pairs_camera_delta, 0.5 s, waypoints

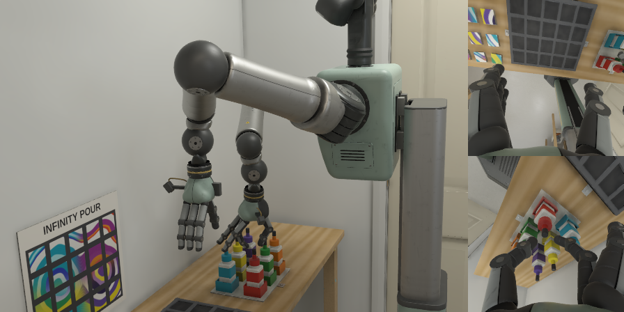R 58 262 1599, 0 94 35, -96 10 -27, 27, tips 0 -23 145, 23 97 134, 0 21 147, -23 99 132. L -77 191 1310, 4 98 20, 37 -20 91, 126, tips 0 76 145, 23 -74 147, 0 -74 147, -23 -74 147. Base. Camera 1575, -4 -98 -20

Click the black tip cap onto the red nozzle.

R: position x=-23 y=+1 z=-2 rotation rx=-8.7 ry=+0.9 rz=-2.2 grip=+1 thumb thumb_x=+0 thumb_y=-1 thumb_z=+0 index index_x=+0 index_y=+5 index_z=-4 middle middle_x=+0 middle_y=+0 middle_z=+0 ring ring_x=+0 ring_y=+4 ring_z=-4 | L: position x=+0 y=+0 z=+1 | base forward=+0 left=+0 turn_left=+0.0
